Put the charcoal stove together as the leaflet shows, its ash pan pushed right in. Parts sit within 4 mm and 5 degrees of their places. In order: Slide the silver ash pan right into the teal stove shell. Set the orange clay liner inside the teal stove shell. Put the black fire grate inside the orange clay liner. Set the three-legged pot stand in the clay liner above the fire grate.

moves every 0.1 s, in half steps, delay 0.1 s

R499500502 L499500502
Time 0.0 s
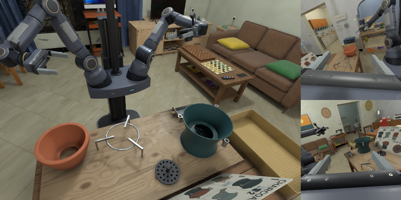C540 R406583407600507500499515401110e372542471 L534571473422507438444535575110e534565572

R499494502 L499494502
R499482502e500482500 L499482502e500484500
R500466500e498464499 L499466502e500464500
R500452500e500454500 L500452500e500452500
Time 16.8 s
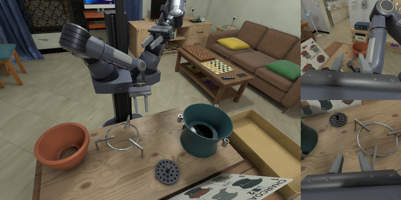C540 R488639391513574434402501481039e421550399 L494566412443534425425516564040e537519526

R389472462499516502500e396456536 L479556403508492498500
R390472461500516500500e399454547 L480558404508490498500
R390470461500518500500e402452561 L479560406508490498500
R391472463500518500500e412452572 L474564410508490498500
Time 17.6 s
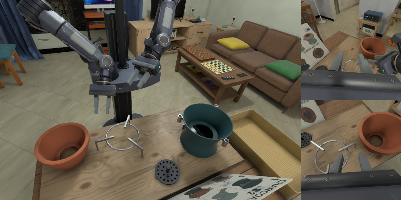C540 R443628375498574433400501504039e386531427 L482593375455548425417508555040e519519479

R384482478499520502500 L426564445517484496500e425530424
R388488483500518500500 L423558453517482496500e445534430
R399494488500514500500 L428550461514484497500e492540426
R415498491500510500500 L439540469511488498500
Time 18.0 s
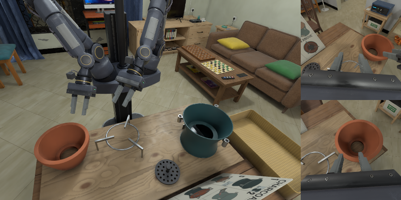C540 R419625370489574434401501517039e384524444 L467607364465559427411504546040e509526464

R422500493500510500500 L443536471511488498500
R413506487499512502500 L430542472514486497500
R405516485499512502500 L421552471517484496500
R422524481500510500500 L412560470517486496500
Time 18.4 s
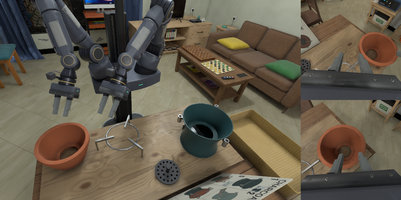C540 R401626367483574435403500525039e383522448 L453616358474566430407502537040e506537450

R454524483500506500500 L426558472515486498500
R482514491 L448548474510490499500
L468536480506494499500
L486518489
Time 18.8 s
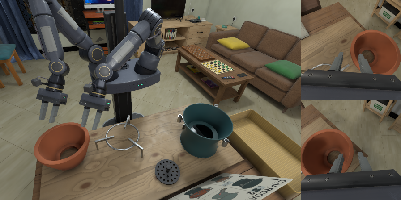C540 R392630364481574436404500528039e381525445 L440627352480573435404500529040e498547442

R502498504
L501498503499500502500
hold
hold
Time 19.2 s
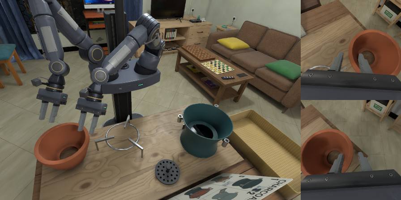C540 R392630364481574436404500528039e381525445 L438630350481574435404500528040e496550440

hold
hold
R503498502 L502496504
R505496503 L502494504
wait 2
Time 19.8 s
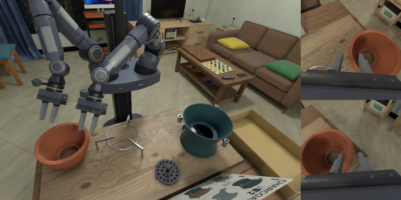C540 R392630364481574436404500528039e381525445 L438629351481574435404500528040e496550440

hold
R496514491 L498514492
R494530480500502500500 L493532481
R491542470e460544448 L489544472
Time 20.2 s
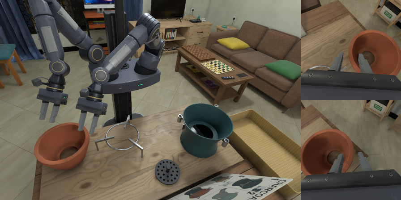C540 R392632363481574436404500528039e378528441 L438631349481574435404500529040e495553438

R489540469e460546451 L491544470
R490536475 L493540474500500500500
R492532479 L493536477
R495526482 L495526482
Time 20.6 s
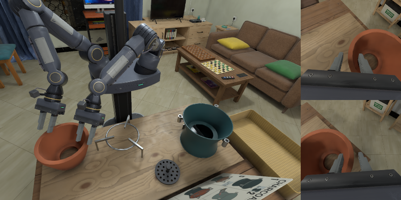C540 R389641356481574436404500529039e371536432 L436641343481574436404500528040e492563434

R497520486 L497520486
R500510493 L500510493
R500502500
R501498503 L501496503
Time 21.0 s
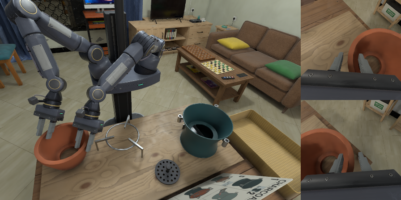C540 R389644354481574436404500529039e370539429 L435645340481574436404500529040e492567432

hold
L501498503
hold
R501498503500500500460 L501498503500500500460
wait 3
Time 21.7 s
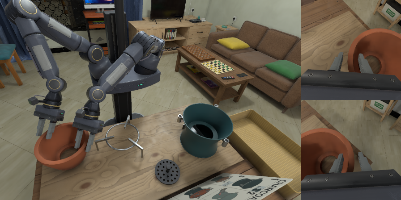C540 R389645354481574436404500529039e370539429 L435645340481574436404500529040e491567432

hold
hold
hold
hold
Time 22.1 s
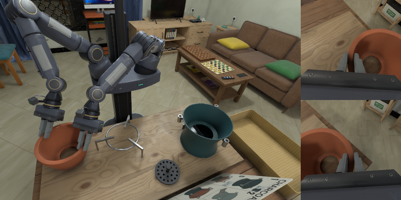C540 R389645354481574436404500529016e370539429 L435645340482574436404500527017e491567432

hold
hold
R503470499 L504470505
R507440500498498499500 L509440508500500500500
R517402499497494501500 L521402511497498501500
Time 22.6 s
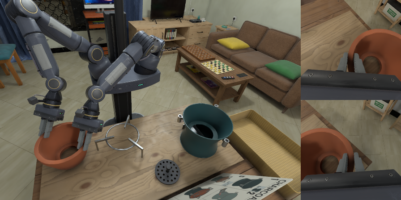C540 R389643354481575437404500529016e371538430 L435643340482575436404500527016e491566432

R530390505496492502500 L534390522497496501500
R548390507496490502500 L554386527498494503500
R562400506496488502500 L568396531499492502500e551424539
R576414508496488502500 L580412534499490502500
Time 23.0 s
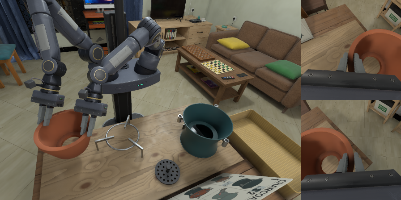C540 R397623355486575436403501522016e381525443 L444622344487574434402501521016e498553438

R583422508496486502500 L590424538501490503500
R593434510496486502500 L597436541501490503500
R599440509494484501500 L602442544501488503500
R602450511494482501500 L606452546501488503500
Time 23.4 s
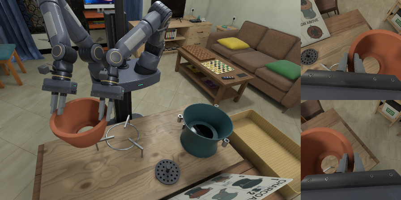C540 R417608357493575435401500511016e387520451 L465608351494574433400501509016e512536451

R603452509494482501500 L606456549501486503500
R604458507496480500500 L605460548501484503500
R607458504496478500500 L606460549502482501500e545464560
R608458502496476500500e496516450 L605460548502480501500
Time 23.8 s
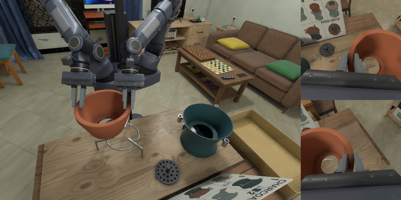C540 R439601359502575434400500497016e388521446 L487600360504574433400501495016e522528463

R611456497496472500500e499522442 L606458549501478503500
R614458492496470500500 L604460549501474503500
R615460490496468500500 L603464547501474503500
R616464489496470500500 L602468544499474502500
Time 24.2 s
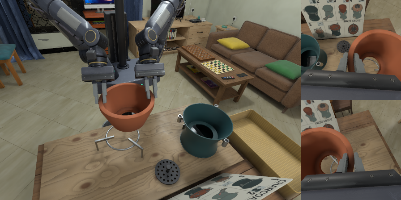C540 R462594358516575436403500476016e389526433 L509594369518574435403500474016e528522475

R621470489497470498500 L604474542499476502500
R621478492497474498500 L604482538500478500500
R620484494497478498500 L603486535499482502500
R624488496497480498500 L606490532499484502500
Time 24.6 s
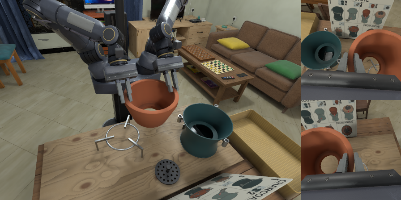C540 R487591356527575440409500458016e398533418 L531591376530574440410500456016e533520483

R623492497497482498500e576540437 L606494532501486503500
R620494501497484498500e580542445 L602498530501488503500
R619496500496484495500 L602500530499488502500
R620500501496484495500 L603502528499490502500
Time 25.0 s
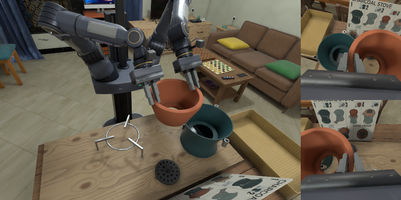C540 R509592356534575444414499448016e411539408 L550591381536574443415500447016e536520487

R618504501498486496500 L602506527500490500500
R619508503497488498500 L603512525500492500500
R615514502497488498500 L599518523499492502500
R608524502497488498500 L592526523499492502500
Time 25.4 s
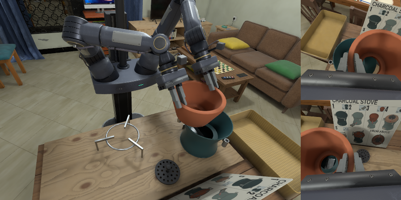C540 R537596357540575448421500439016e436550402 L575595386542574447422500438016e542522490

R596532502498490496500 L581534521500494500500
R565534501498494496500 L552536514500498500500
R533530500497496498500 L525534509
R508514498 L502518504
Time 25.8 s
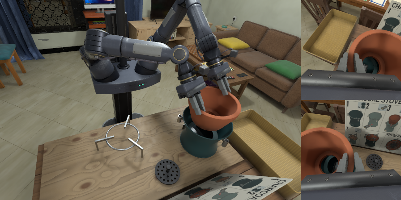C540 R552604358543575450424500435016e449558402 L589604389545574450425501433016e545524487

hold
hold
R495508497494500498500 L492516502498504503500
R493530496493500500500 L490540501497504505500
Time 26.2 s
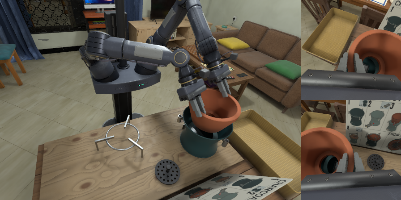C540 R553605358543575450424500434016e450558402 L589605389545574450426500433016e545524486

R493552496 L488562500e497512460
R493558496496500500500 L488566500498504503500e492514452
R494556498 L487562501e494516454
R494544501 L489552502
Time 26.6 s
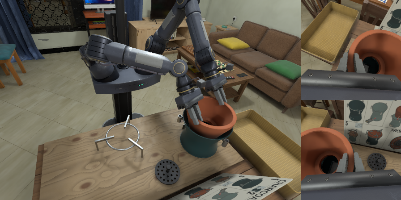C540 R552619357543575449424498435016e450562400 L589620389544573449426498433016e543526477

R496526500 L491536504
R496514500 L491522504
R497502501497500498500 L492510505
hold
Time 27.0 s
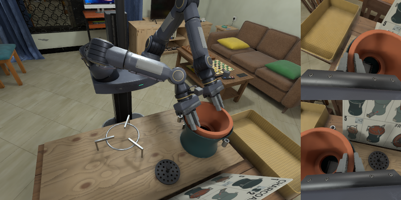C540 R552625357542575448424498435016e451564399 L589625389544574448426498433016e541528472

hold
hold
R497494498497500498524 L493502500500504500524
hold
hold
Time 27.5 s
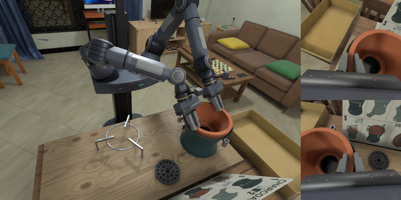C540 R552625357542574448424497435016e451564399 L589626389544573448425498433016e541528472

R498494499498500499500 L493502503
hold
hold
hold
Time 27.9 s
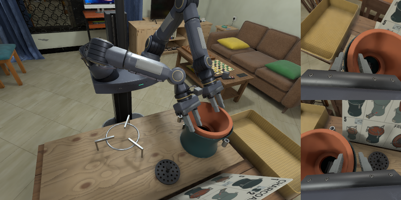C540 R552625357543574448424498435040e451564399 L588626389543574448425498434040e541528472

hold
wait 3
R494496501 L496498500
hold
R494498501 L494498501
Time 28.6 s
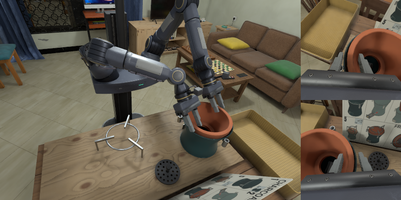C540 R551624357543574448424497435040e451564399 L588626388543574448424498435040e541528472

hold
hold
R485474509500500500490 L488474511
R468452517500502500500 L473446521500502500500
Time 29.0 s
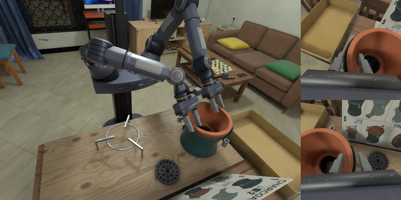C540 R551625357543574448424497435040e449563399 L587626389543574448424498435040e541527474

R440436519 L452422524502504501500
R419440512500504500500 L432418518503506502500
R400454498e407458497 L412434496506510502500
R392474488 L400458474508514503500
